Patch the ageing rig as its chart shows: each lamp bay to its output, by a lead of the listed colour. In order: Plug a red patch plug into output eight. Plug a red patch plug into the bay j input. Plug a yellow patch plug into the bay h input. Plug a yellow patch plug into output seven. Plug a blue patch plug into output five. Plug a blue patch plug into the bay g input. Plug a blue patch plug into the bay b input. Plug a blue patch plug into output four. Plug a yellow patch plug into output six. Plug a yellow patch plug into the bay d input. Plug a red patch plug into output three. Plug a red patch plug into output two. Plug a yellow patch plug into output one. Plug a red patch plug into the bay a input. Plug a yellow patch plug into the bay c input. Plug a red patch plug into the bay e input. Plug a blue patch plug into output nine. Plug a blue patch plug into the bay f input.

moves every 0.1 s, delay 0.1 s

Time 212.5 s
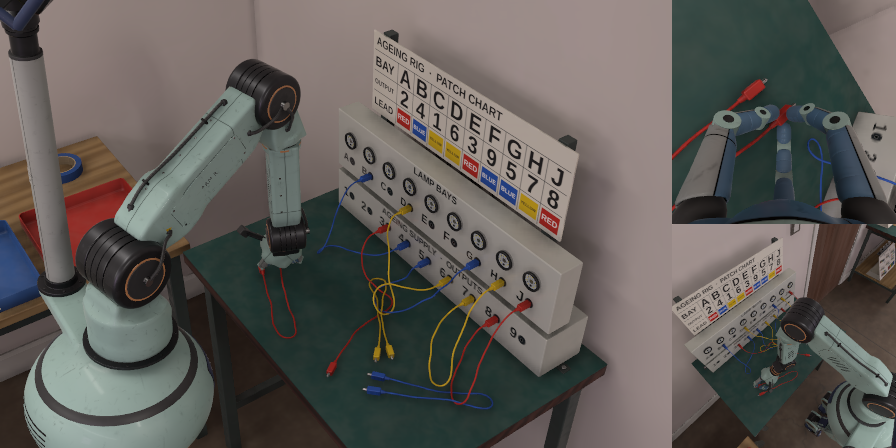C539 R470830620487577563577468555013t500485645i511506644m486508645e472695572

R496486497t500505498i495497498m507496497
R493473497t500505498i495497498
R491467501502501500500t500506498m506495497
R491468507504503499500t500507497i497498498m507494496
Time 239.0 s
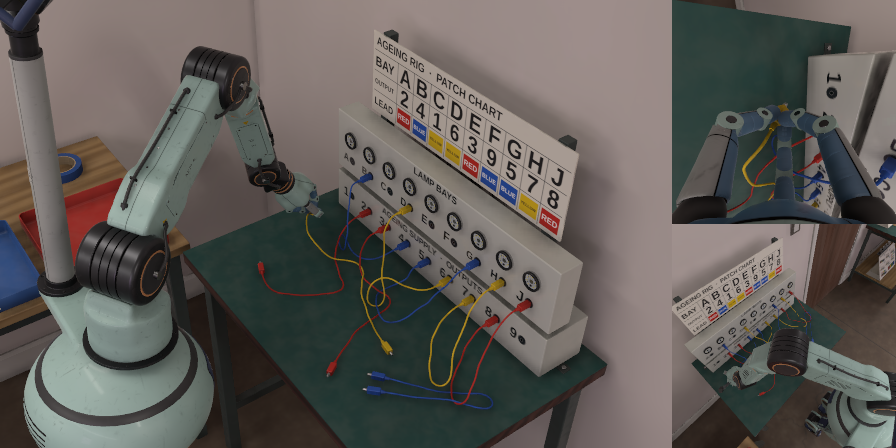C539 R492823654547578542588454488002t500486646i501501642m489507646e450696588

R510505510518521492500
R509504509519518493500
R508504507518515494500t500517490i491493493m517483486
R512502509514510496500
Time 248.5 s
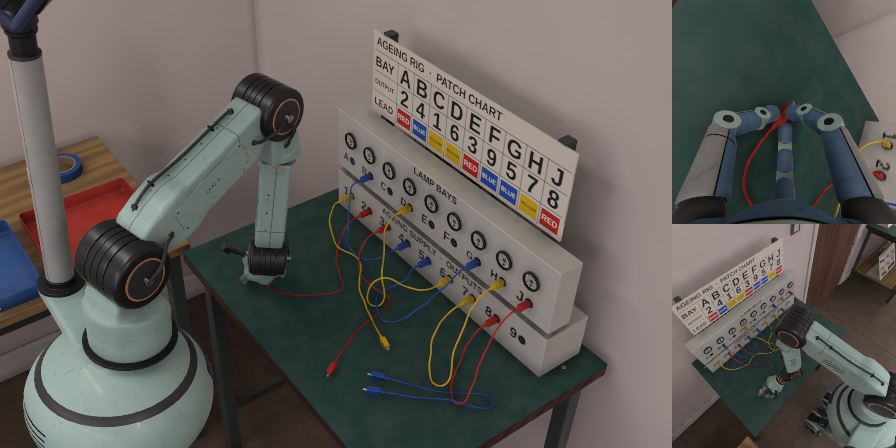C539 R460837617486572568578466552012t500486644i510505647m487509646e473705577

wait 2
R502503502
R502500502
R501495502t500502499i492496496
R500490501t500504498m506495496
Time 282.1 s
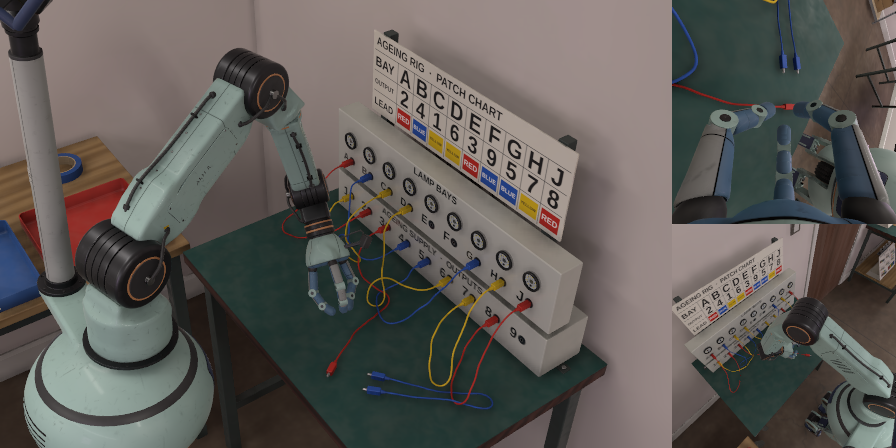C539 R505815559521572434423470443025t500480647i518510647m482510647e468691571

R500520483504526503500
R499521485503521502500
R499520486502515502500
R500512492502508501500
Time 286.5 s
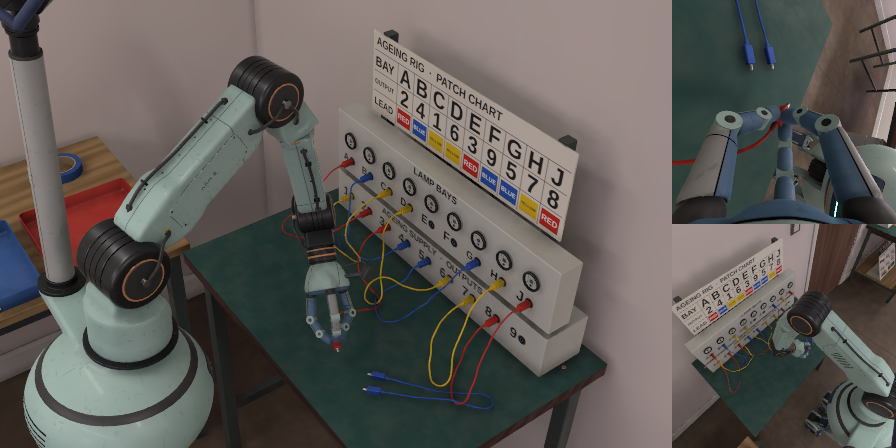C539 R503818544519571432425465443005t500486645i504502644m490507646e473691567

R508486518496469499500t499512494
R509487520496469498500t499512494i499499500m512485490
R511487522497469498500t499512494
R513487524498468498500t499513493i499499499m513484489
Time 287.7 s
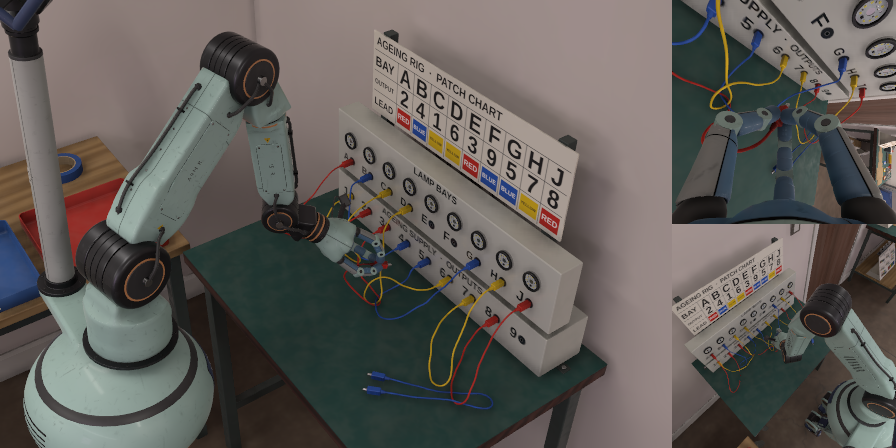C539 R527800583579561512542463417004t500487645i504501644m490507646e464677561

R529493530501471495500t499516491
R527495525500475495500t499516491i497498499
R526497521500480495500t499516491
R526498518500486496500t498516491m516480485
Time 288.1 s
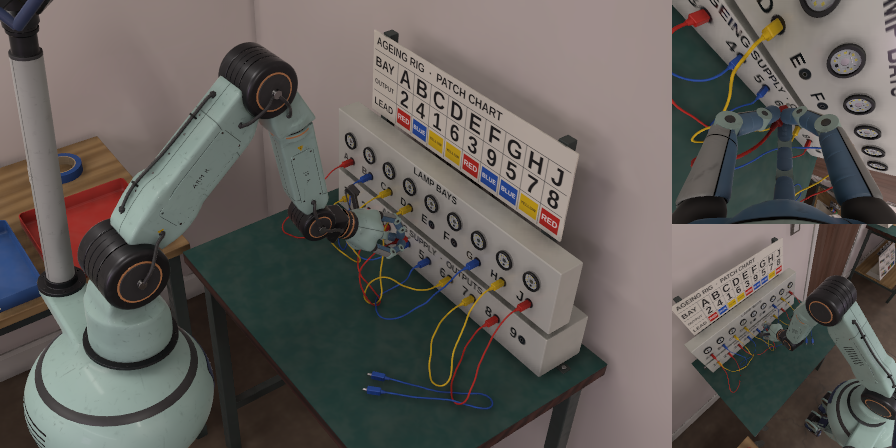C539 R538797596571555543568459439004t500487645i505501644m490507646e471679555

R524499515500493498500t498516490m517480484
R521499512t498516490m516480484
R512500507t499514492i499499499m514482487
Rt499511495i500501500m511485491
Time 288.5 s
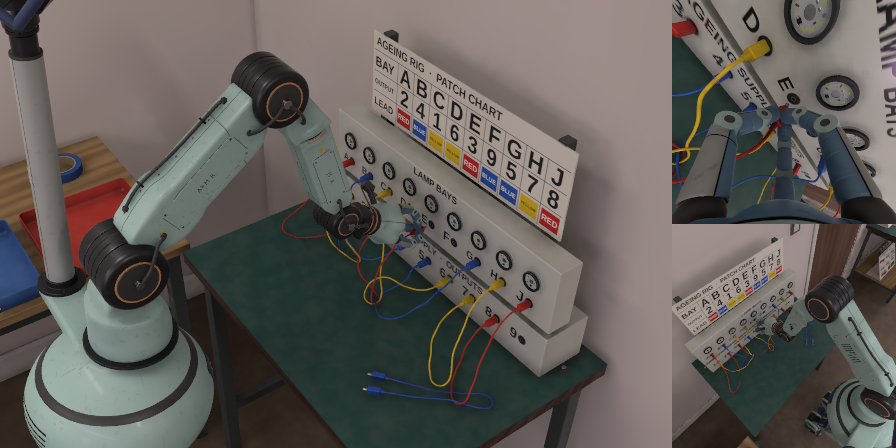C539 R547797603568554549573457446004t500487645i504501644m490507646e476682553

R500500500501500500500t499511495m512485490
Rt499513493m513484489
Rt499513493
R501500500
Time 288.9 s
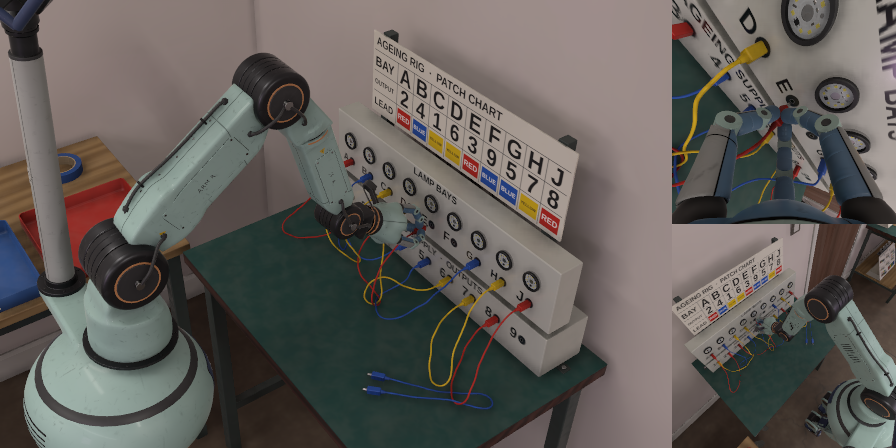C539 R548797603568553550573458446005t500486645i505502644m490507646e477683553

R503500501
R504500502500501500500
R504500502
R503500502
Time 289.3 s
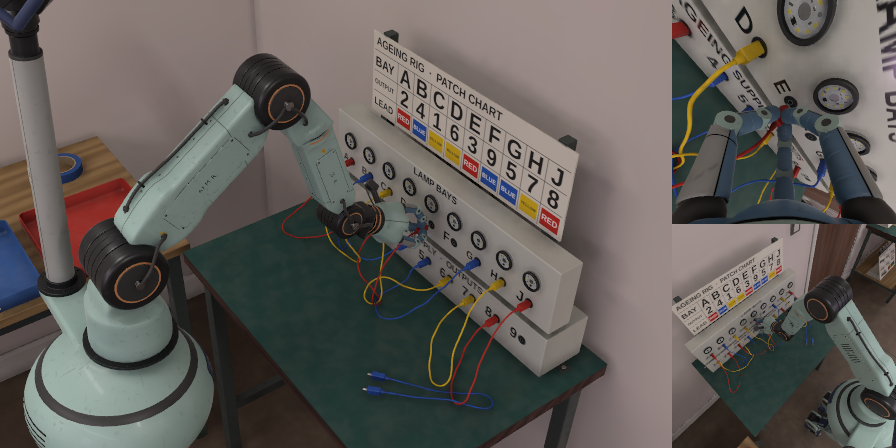C539 R549797603569553549572458445005t500486645i505502644m490507646e477683554

R503500502
R504500503
R505500504t499513493i500499499
R505500504t499515492i499498499m514483487
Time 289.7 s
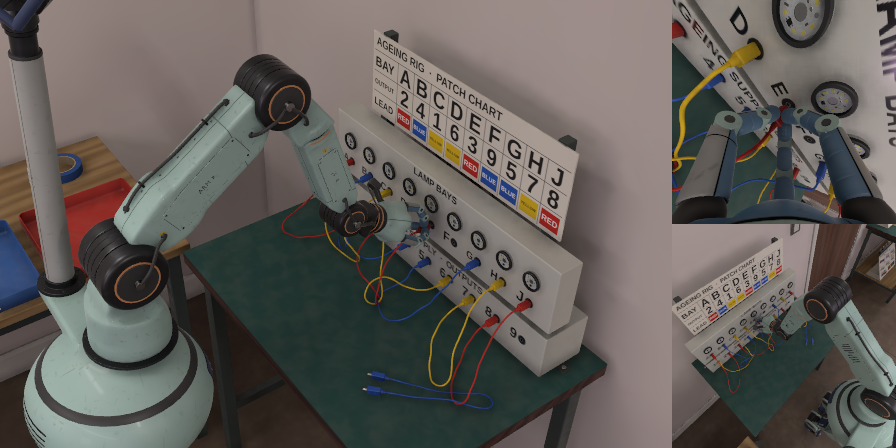C539 R550797604569554549572458445005t500486645i505502644m490507646e477684554

R506500504500500500500t499516491i497497499m516482486
R506501504t499517491i496497498m517481485
R506501504t499516491
R506501505t499516491
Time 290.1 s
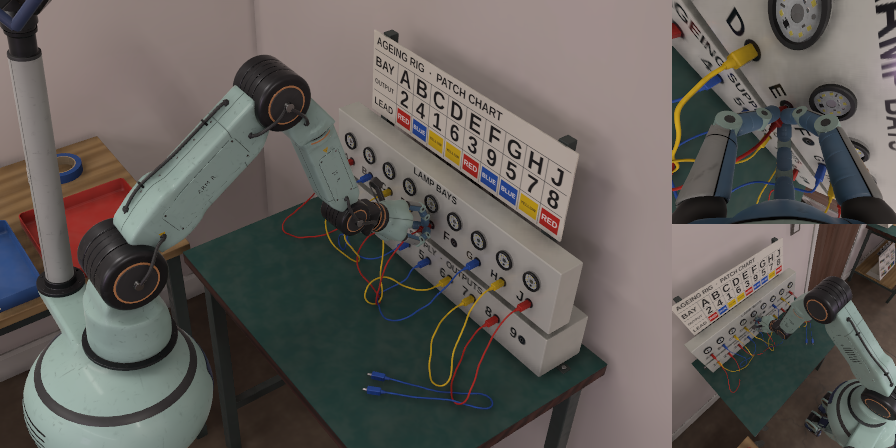C539 R551797605568554549572458445004t500486645i504501644m490506645e477684554

R507501505t499516491i498498499
R507502505t498516491
R506502505t498517491
R504501503t498517491
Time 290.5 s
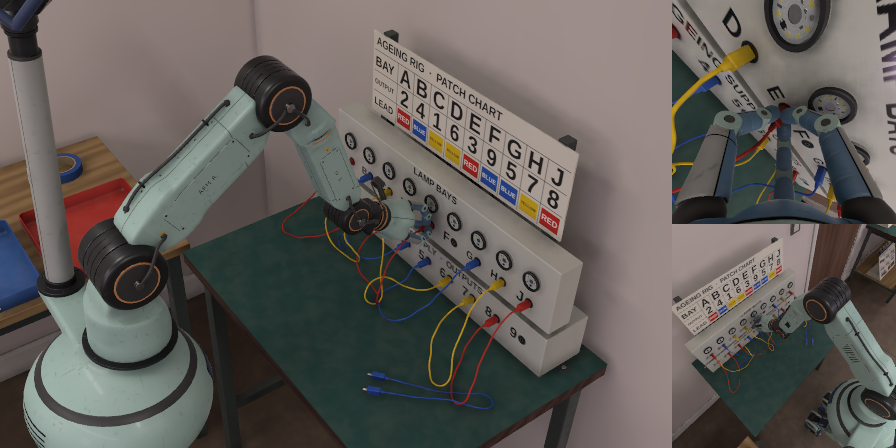C539 R552797605568554549572458445005t500486645i505501644m489506645e477685554

R501501501t498517491
R498500498t498517491
R499500499t498517490
R501500501t499514492i499499499m514483488
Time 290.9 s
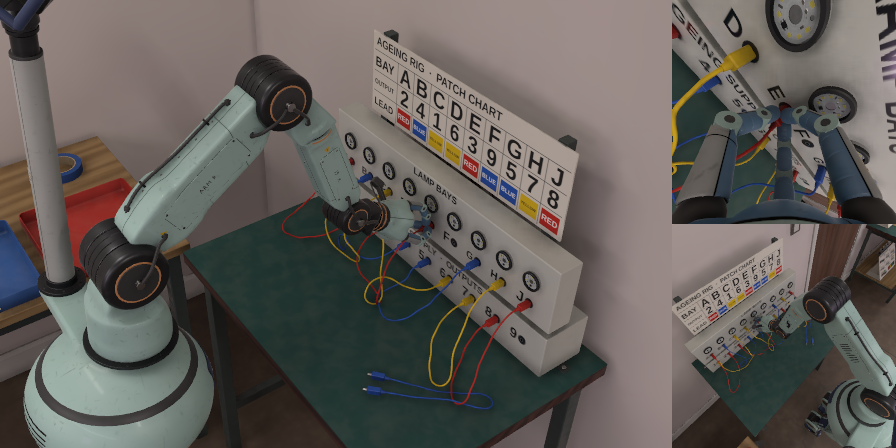C539 R552797605569554549572458445005t500486645i505501644m490506645e477684554

Rt499516491i498498498m516482486
R501500501t499514493i499499499m514483488
Rt499512494i499500500m512485490
Rt499512494
Rt499511495m512490492
Rt500504498i500500499m504496497
Rt500499500i501500500m499500500
Rt500497500i503501500m497501500
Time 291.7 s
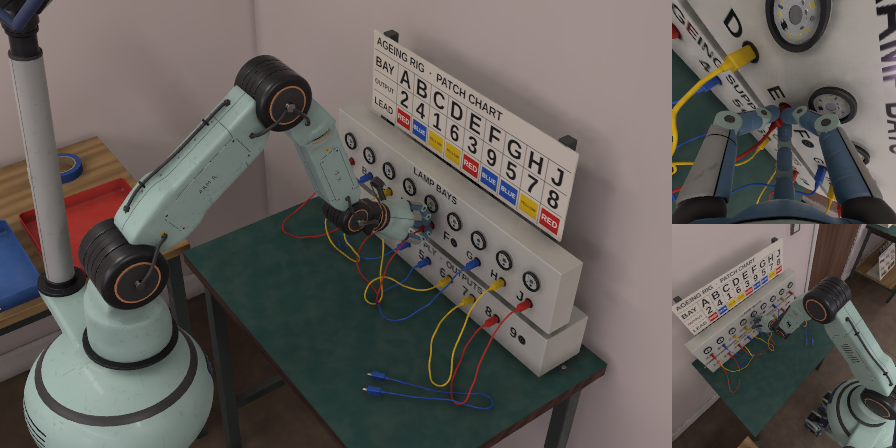C539 R552797605569554549572458445006t500486645i505502644m489507646e477684554

Rt500497500
Ri503502500
hold
Rt500502500i504502501
Ri504502502
R500500499t500502500i505503503
R498500499
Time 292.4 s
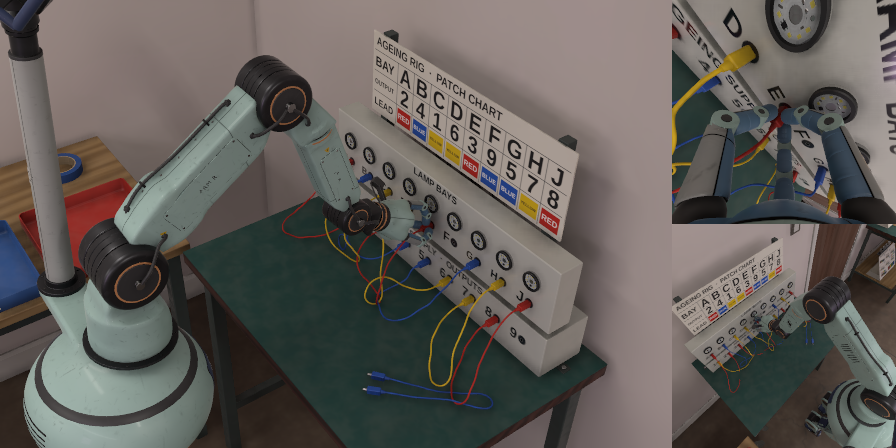C539 R552797605569554549572458445009t500483645i506502642m486508646e477685554

Ri505503502
Rt500502499
Ri503502501
hold
R499499498t500500499i504502502m499501500
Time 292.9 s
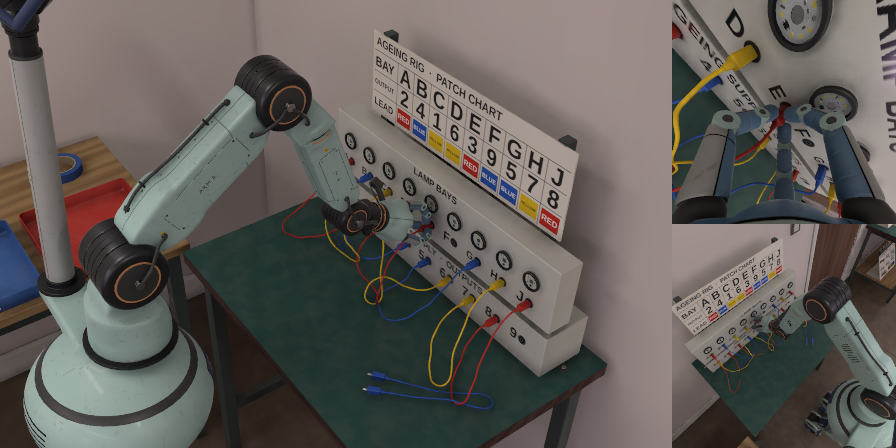C539 R551797605569553549572458445011t500484645i509504644m486508646e477684554

R489494492
R480489486498499500500i502501501
R481487485492496499500t500499500i502502499m498500500
R487488487485493499500t500497502i504503500m498501501
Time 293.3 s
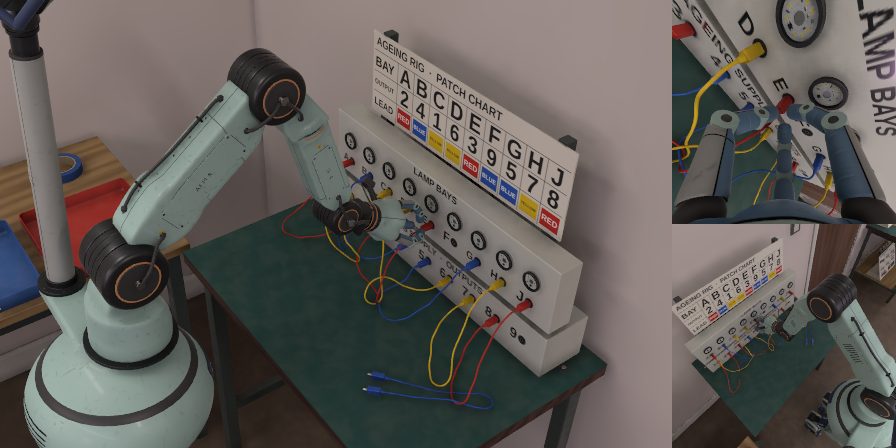C539 R546794601568555549573456447015t500484644i512505646m485509646e475680552

R491489486480490499500t500496502i505504501m498501501
R492490481476487499500
R493492475473485500500m499501500
R495495471473484502500m499500500
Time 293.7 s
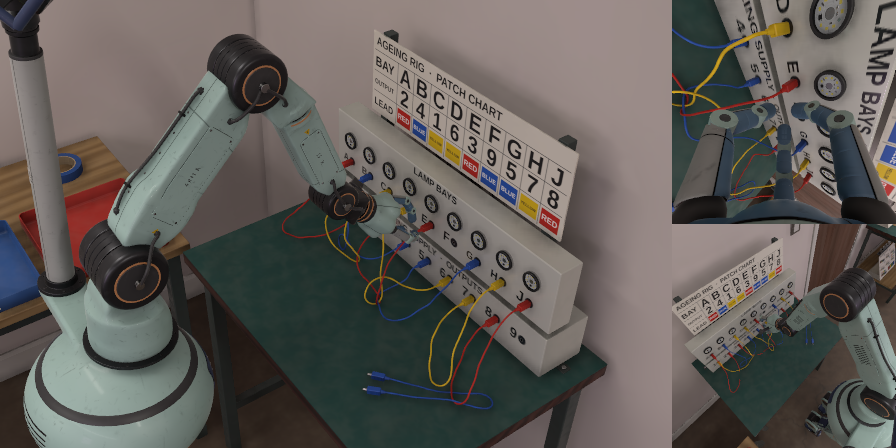C539 R541790593562568540578442477022t500481646i517509646m484510647e468671547

R497499468473482504500i501501500m499500500
R499502468475482506500t500499500
R500504476482487506500
R502503483488492504500
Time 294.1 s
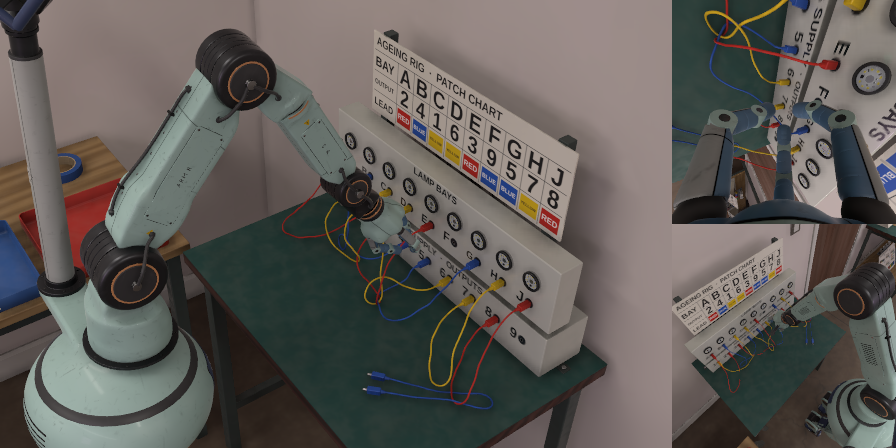C539 R539790580548584526582446519024t500480646i517510646m483510647e464666541

R502503487492494503500
R501502489494494504500
R501502489494494504500
R501503488494493504500
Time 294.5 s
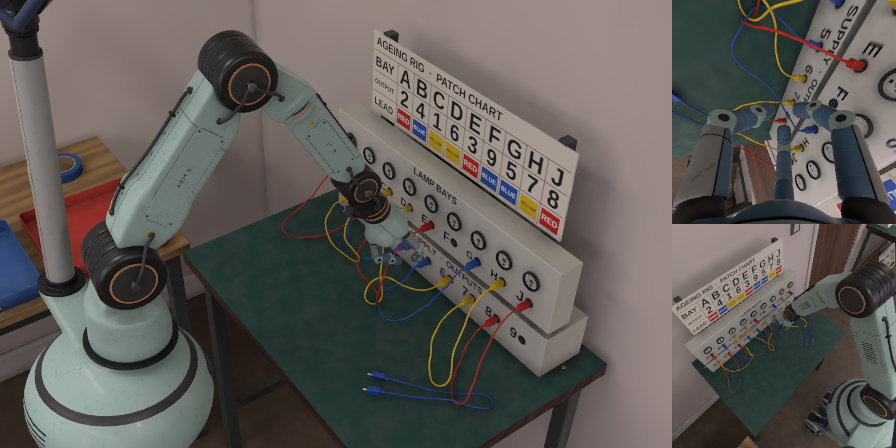C539 R539792574542589520582454534025t500479646i518510646m483510647e465666539

R502506482492490506500
R502509472488484510500
R502513466486478514500
R503516464488476516500
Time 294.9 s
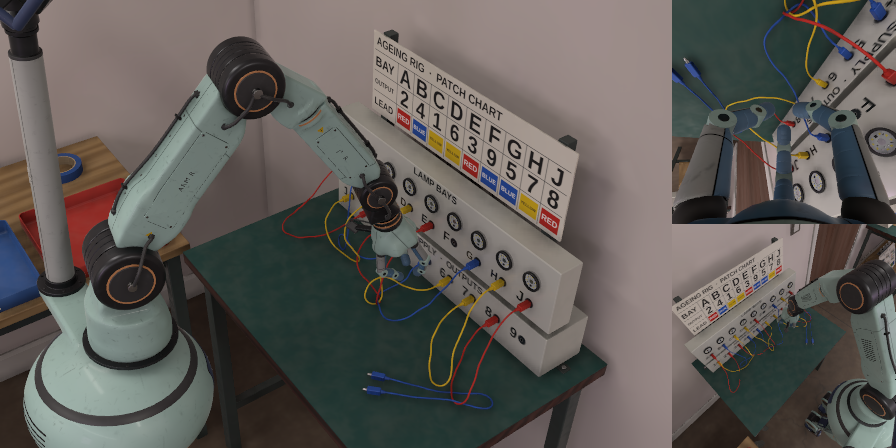C539 R539795564527595513578470555025t500479646i518510646m483510647e469668537

R504518464491476518500
R504519465494476519500
R503520467498476519500
R502522469502476519500
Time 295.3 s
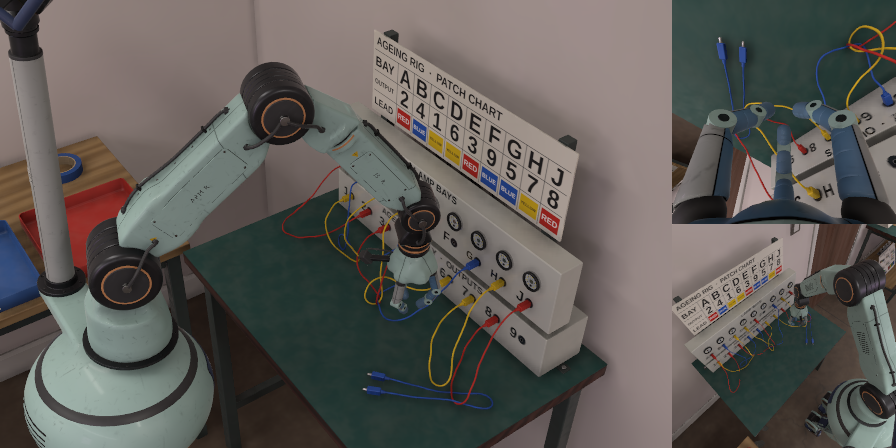C539 R540803548496600507556497583025t500479646i518510646m482510647e480676532

R501523472506476518500
R500523475509476517500
R499525478512477517500
R499525482514478516500
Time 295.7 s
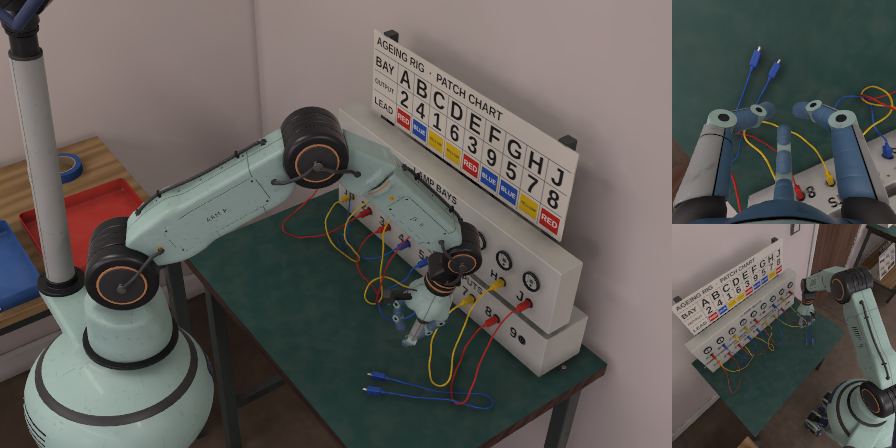C539 R539813536466594510523498597025t500479646i518510646m482510647e494692525

R497524487515479514500
R496522491516481512500
R493521496514485509500
R491520500511489506500
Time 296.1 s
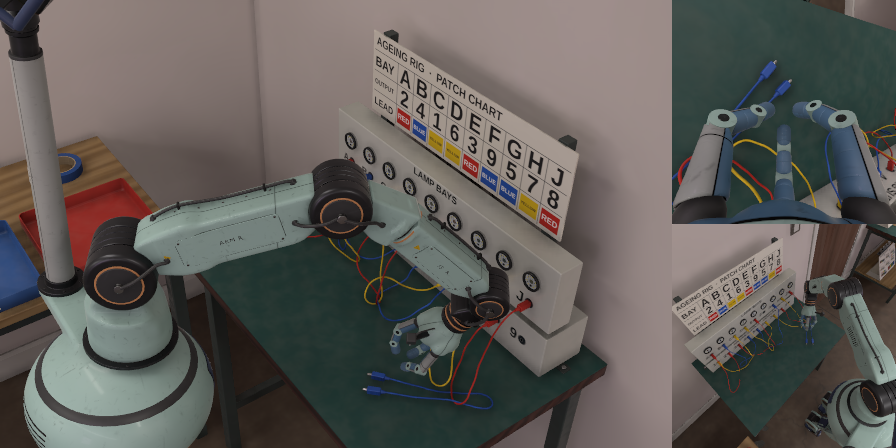C539 R537823531444581517496477597025t500479646i518510646m482510647e504714520

R491516502507493504500
R496508501503497502500
hold
hold
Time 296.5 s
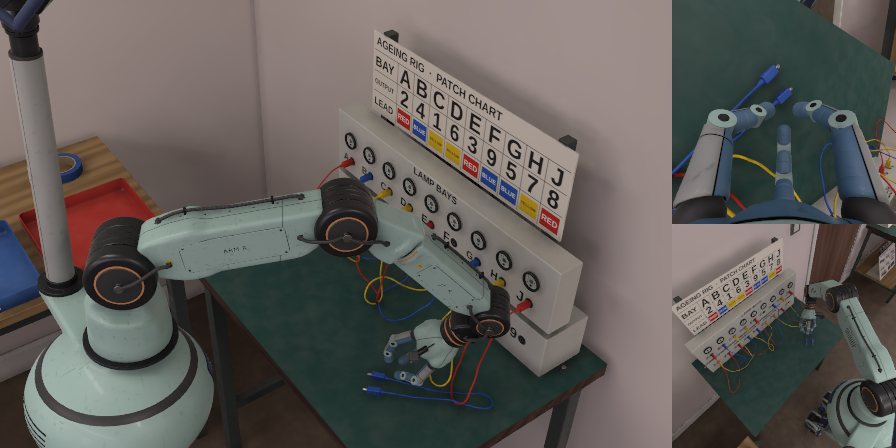C539 R534828532438576519489468594025t500479646i518510646m482510647e506722519

hold
R491511501500501500500
R482522502500502500500
R481522504
R485515505
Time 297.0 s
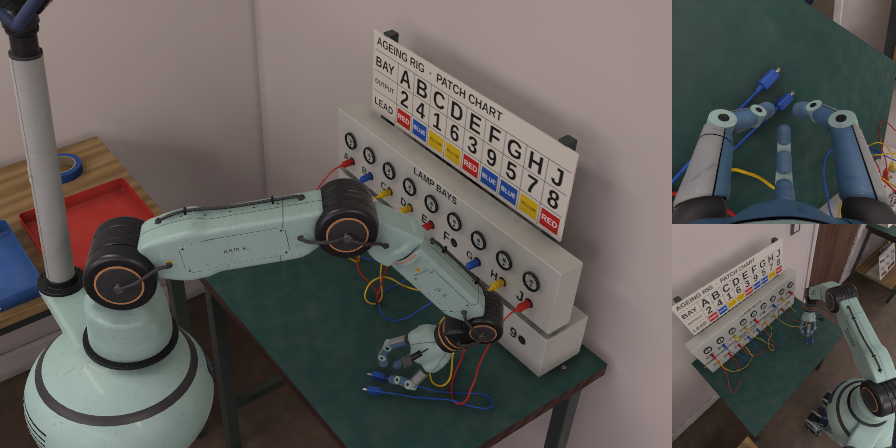C539 R530833532439576520490468594025t500479646i518510646m482510647e506723519

R490511503
R495508501
R497508501
R497508502500500500500t500501502i496498500m503497500
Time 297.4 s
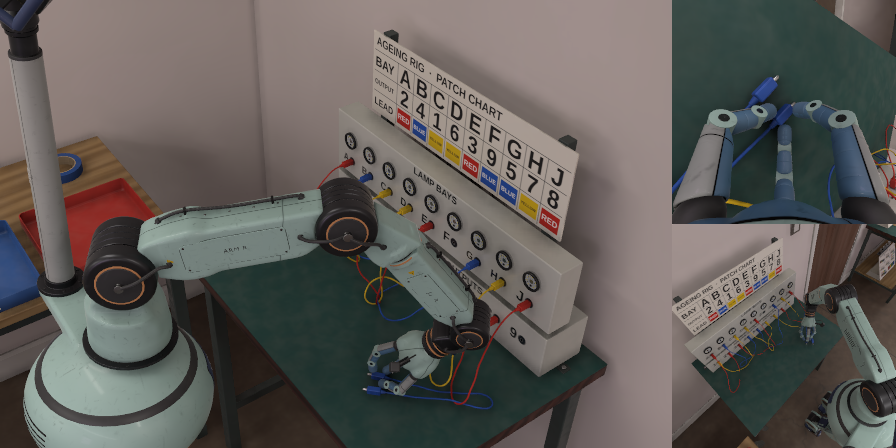C539 R526837533439577520491468594023t500482645i518510646m484511646e506723520

hold
hold
Rt500500502i496498500m502496500
Ri496498500m500497500
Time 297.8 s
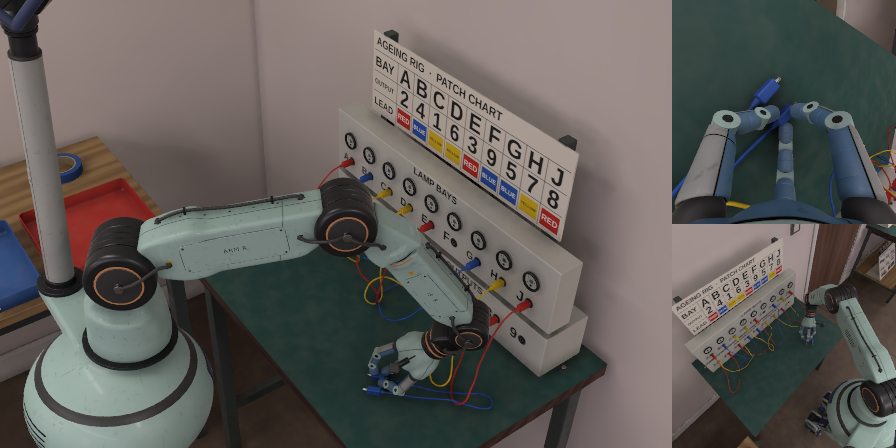C539 R526837533439577519490469594016t500486644i514508646m487510646e506723520

Rt500495502i496498500m498499500
Ri496497500
Rt500497502i499499500m499498500
Rt500501500i495498497m504496498
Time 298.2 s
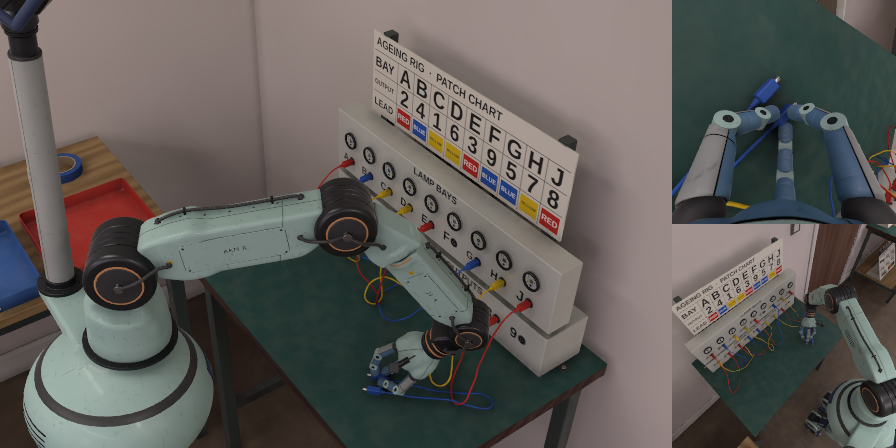C539 R526837533439577519490469594013t500485644i511506647m487509646e506723520

Rt500503500i493497496m506495497
Rt500502500
hold
R498506502
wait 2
R498503502
R498500502
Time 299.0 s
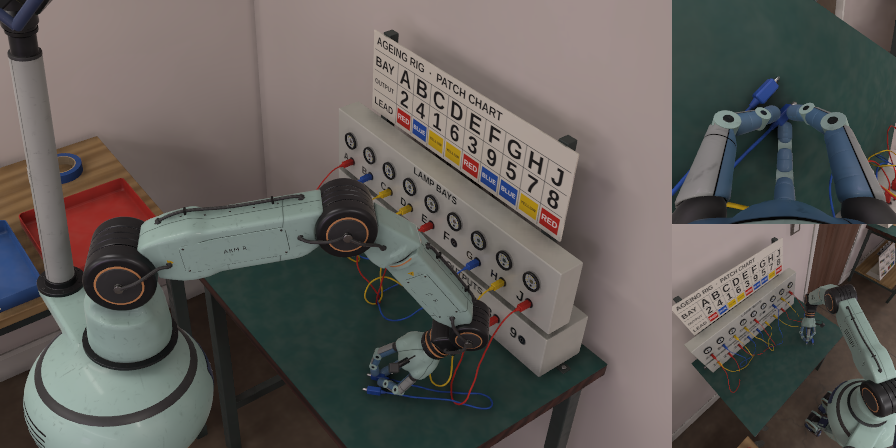C539 R525837533439577520490468594011t500486644i511506646m488508645e506723520

R498495502
R499490501t500504499m507495497
R500485500t500506497i498499499m507495496
R500483499t500505498i502500501m505496497
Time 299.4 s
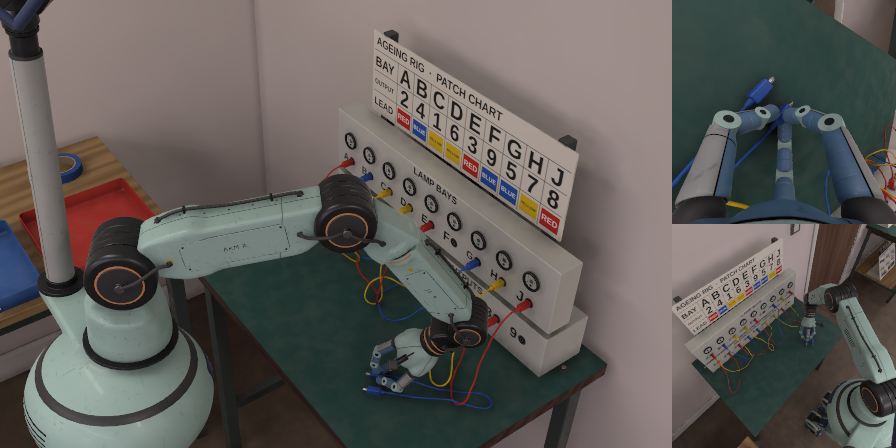C539 R525835534439577520490468594008t500485645i506503644m489508645e506721520

R500489499m505495497
R500496500m504494497
hold
hold
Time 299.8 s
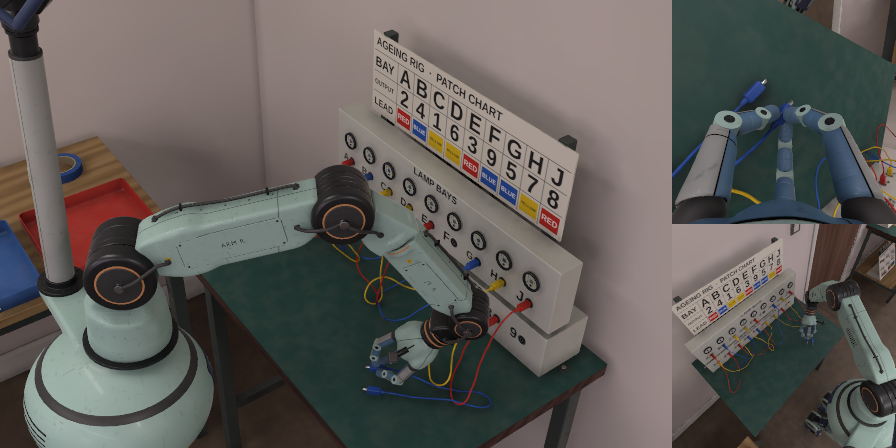C539 R525830534439577520491468594008t500486645i508504644m489508645e505717520

R500491498497502499500t500506497i498499499m505493496
R501482495493504498500t500510495i493496496m510490493
R503482490487508495500t500511495m511489493
R504488486482512492500t500512494i493496496m512488491
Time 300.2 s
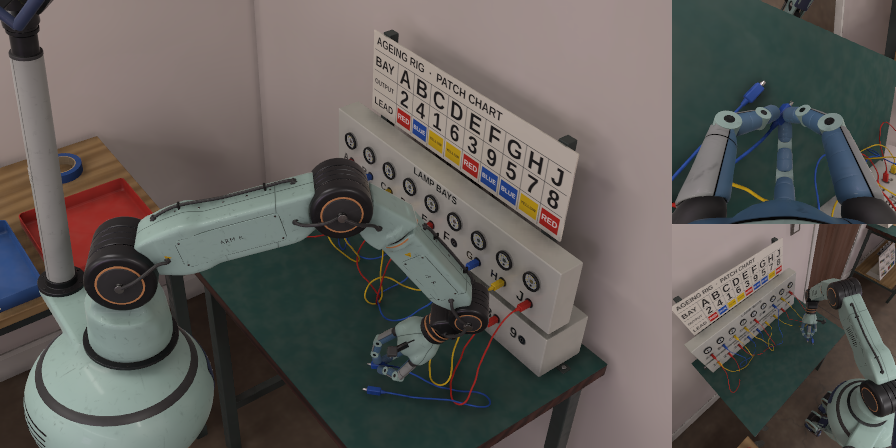C539 R525826533441579518493473596007t500486645i506503644m489508645e504712520

R507491483480516489500t500513493i493496496m515486489
R511492482479518486500t499514492i492495495m517485487
R514492481480520484500t499515491m517484486
R516493481481521483500
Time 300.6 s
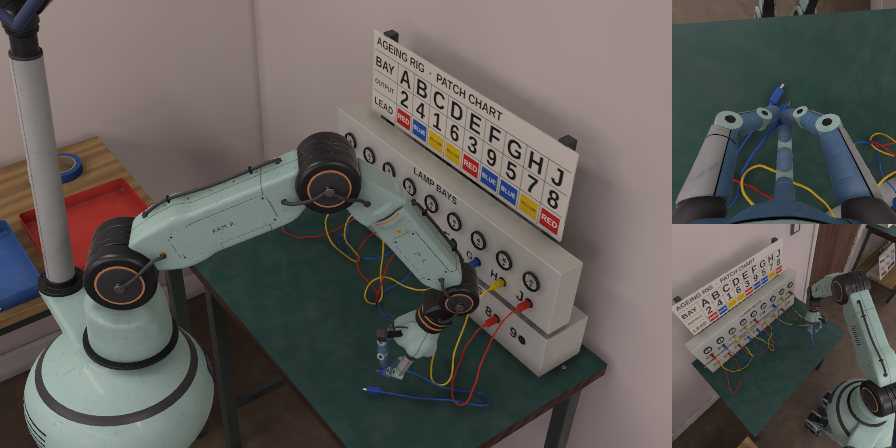C539 R529822525457590505514501599004t500487645i504502643m489508645e498700521

R519494481484522481500t499515491i493496496
R521495482487522480500
R523496483490523479500t499515491i494496496m517483486
R526498484492524478500
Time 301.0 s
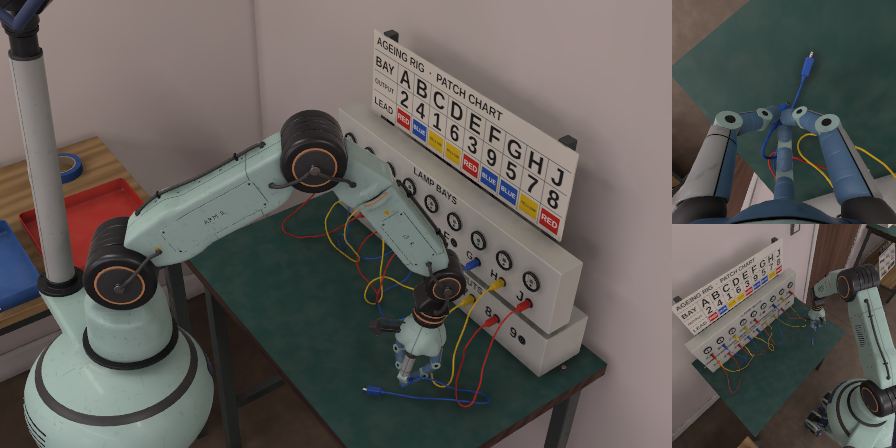C539 R538820516483598492547515587004t500487644i504501643m489508645e493690520

R528498486496525477500t499515491i495497497m517482486
R528499488500525478500
R530500490504524478500t499516491i495497498
R531501492507523478500
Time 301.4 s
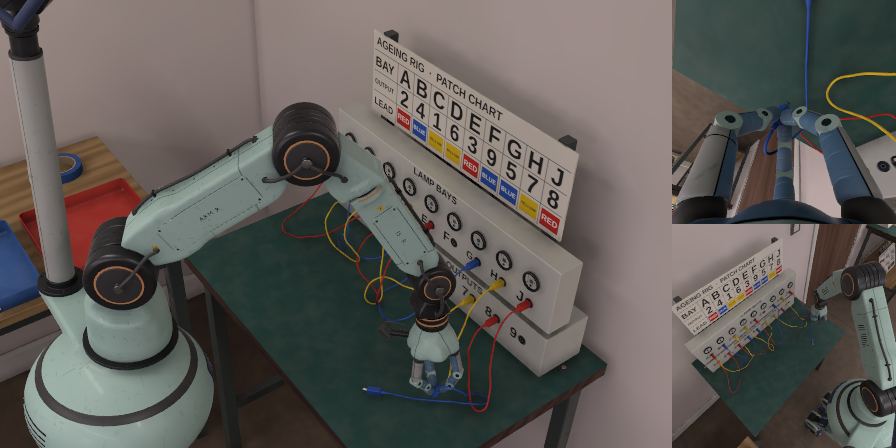C539 R550819510511598487579499562004t500487644i504501643m489507645e491687519

R530501495510522479500t499516491i496498498m517481485
R528502497512520481500t499516490i497498498
R527503500514518483500t499516491
R525503503516515486500t499516491i498499499m517481485
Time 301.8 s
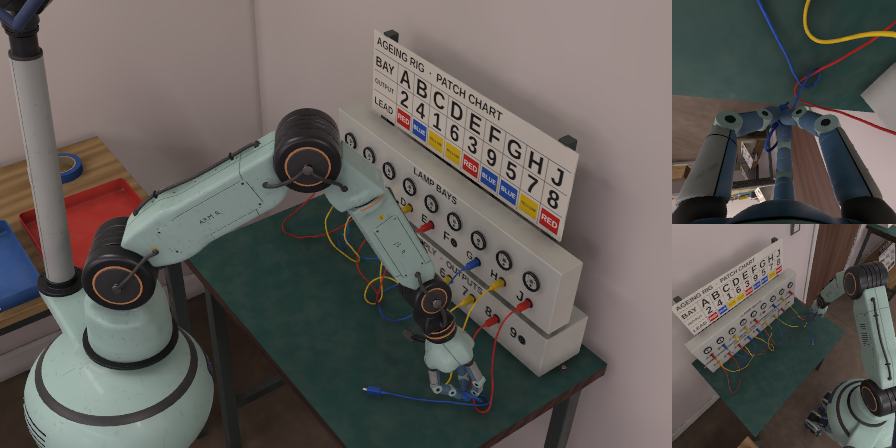C539 R564819508537592492589467531004t500487644i504501643m489507645e492688516

R525502505518514487500t499516491
R526504509522514487500t499516491i499499500
R526505513525514488500t498516491
R525505516527513490500t498516491
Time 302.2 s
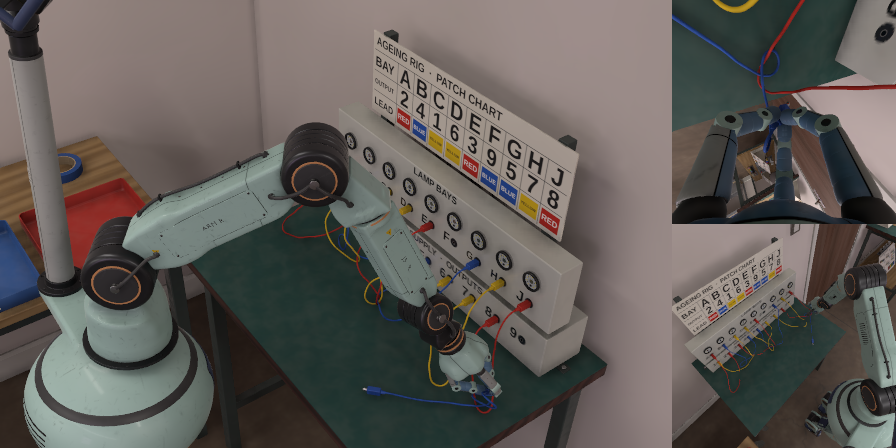C539 R576820511555583505583445498004t500487644i504501643m489507645e496693513

R523505520528510492500t498516491
R520505523529508494500t498516491m516480485
R516505523528506496500t500513493i486493489m519488487
R512505521525504498500
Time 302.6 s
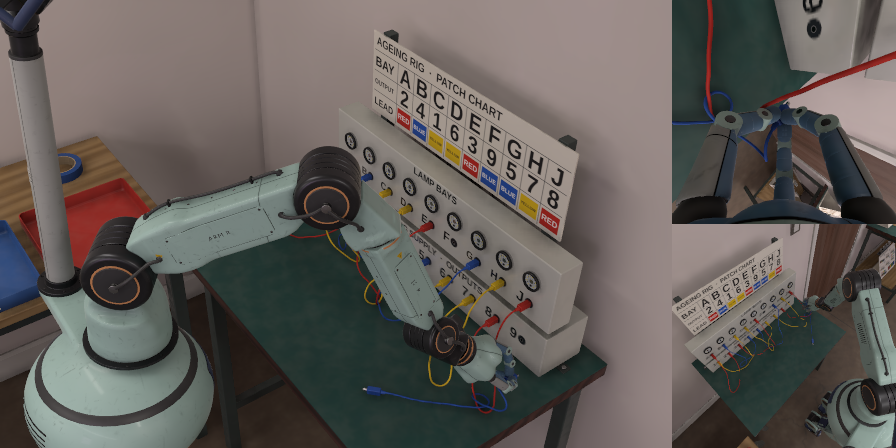C539 R586822520567569527573444461004t500487644i504502644m489507645e500702510

R509504522521503499500
R504504527513501500500
R500504530506500500500
R498502527t500510496i492496495m514489491
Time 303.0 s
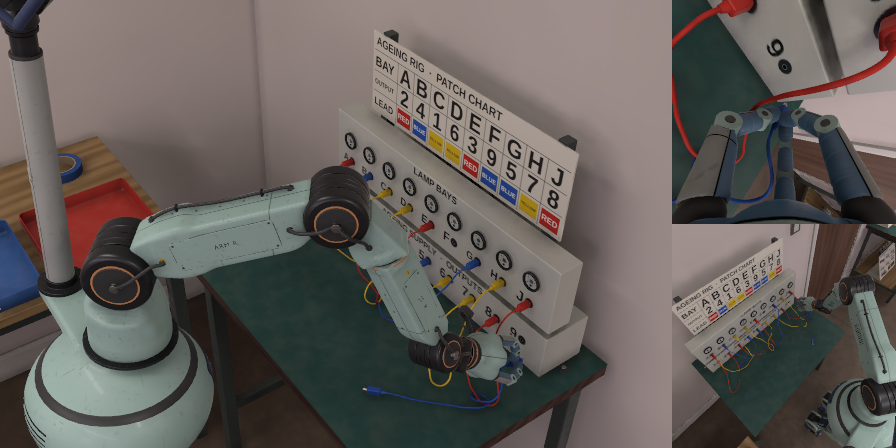C539 R590823531569558543570458443002t500487644i502501642m490508645e503710510

R498502520t500508496i494497496m512491492
R499501510
Rt500509496
hold
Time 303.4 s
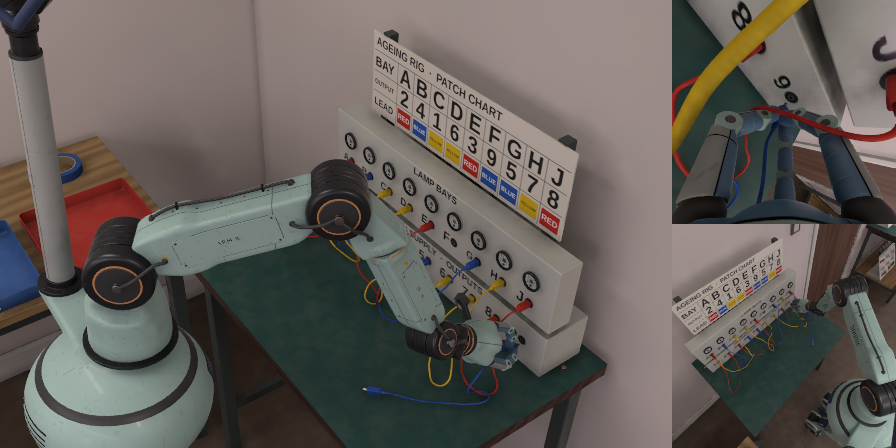C539 R589824540570557544570459442003t500487645i502501642m490508645e503711516

hold
hold
hold
R499500500503499495500
